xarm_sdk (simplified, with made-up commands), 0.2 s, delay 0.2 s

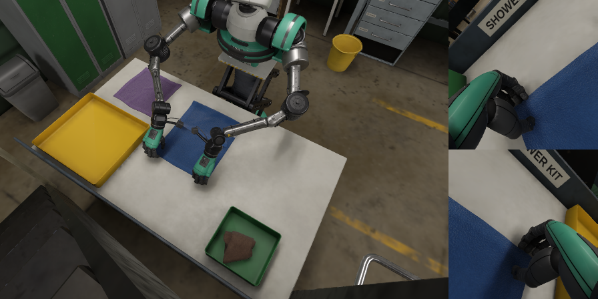R 652 -94 17, -3 -1 -100, 100 5 -3, 32, tips 15 24 124, 21 71 125, 4 71 125, -13 71 122, -28 73 109. L 646 138 17, -3 -1 -100, -100 6 3, 32, tips 15 -23 124, 21 -69 125, 4 -70 125, -13 -70 122, -27 -72 109. Base. Camera 1003 456 1044, -43 -25 -86, -52 85 1
right.set_servo_cartesian([651.9, -94.3, 16.7, -178.1, 0.4, 92.9])
right.set_gripper_position(281)
right.move_thumb(15.0, 23.8, 124.1)
right.move_index(21.1, 70.6, 125.1)
right.move_middle(4.0, 70.5, 125.3)
right.move_ring(-13.0, 70.9, 122.1)
right.move_little(-27.6, 73.0, 109.2)
left.set_servo_cartesian([646.3, 137.6, 16.9, 178.0, -0.5, -93.4])
left.set_gripper_position(281)
left.move_thumb(15.0, -22.8, 123.8)
left.move_index(20.7, -69.3, 124.9)
left.move_middle(4.2, -69.7, 124.8)
left.move_ring(-12.5, -69.9, 121.7)
left.move_little(-27.4, -72.3, 109.4)
base.move(0.0, 0.0, 0.0)

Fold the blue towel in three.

right.set_servo_cartesian([648.3, -94.0, 12.3, -177.6, 0.4, 92.9])
right.set_gripper_position(140)
right.move_thumb(15.8, 38.0, 121.1)
right.move_index(21.0, 64.2, 124.0)
right.move_middle(4.0, 66.8, 124.2)
right.move_ring(-13.0, 66.4, 121.1)
right.move_little(-27.6, 67.4, 109.3)
left.set_servo_cartesian([641.6, 137.9, 12.6, 177.1, -0.1, -93.4])
left.set_gripper_position(77)
left.move_thumb(16.4, -38.8, 120.5)
left.move_index(20.7, -60.3, 123.0)
left.move_middle(4.2, -64.4, 123.9)
left.move_ring(-12.5, -63.5, 121.7)
left.move_little(-27.5, -65.2, 109.4)
base.move(0.0, -0.1, 0.0)
